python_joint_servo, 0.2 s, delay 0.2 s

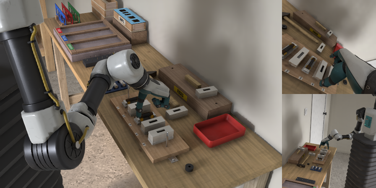R joints -19 21 119 -9 -74 52, 331 -369 900, 0 0 -100, 77 -64 0, 62, tips 15 -6 124, 15 100 126, 6 43 74, -10 40 66, -21 39 59. Torso joints 462. Base. Camera -444 -652 1504, 77 32 -55, 40 -92 1
arm.servo_j([-0.339, 0.364, 2.079, -0.160, -1.294, 0.911])
arm.gripper.move(0.062)
arm.move_thumb(0.015, -0.006, 0.124)
arm.move_index(0.015, 0.100, 0.126)
arm.move_middle(0.006, 0.043, 0.074)
arm.move_ring(-0.010, 0.040, 0.066)
arm.move_little(-0.021, 0.039, 0.059)
torso.move(0.462)
base.move(0.000, 0.000, 0.000)

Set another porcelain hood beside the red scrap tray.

arm.servo_j([-0.346, 0.363, 2.057, -0.167, -1.269, 0.925])
arm.gripper.move(0.063)
arm.move_thumb(0.016, -0.006, 0.124)
arm.move_middle(0.006, 0.043, 0.073)
